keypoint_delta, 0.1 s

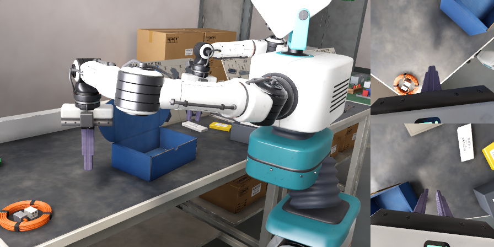R 61 439 1459, -8 100 -6, 92 9 38, 26. L -233 449 984, 0 100 1, 99 -1 16, 0. Base. Camera 1350, 2 30 95, 100 -7 0

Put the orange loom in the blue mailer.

R525506542501501511506499498 L478507460502500495493500502
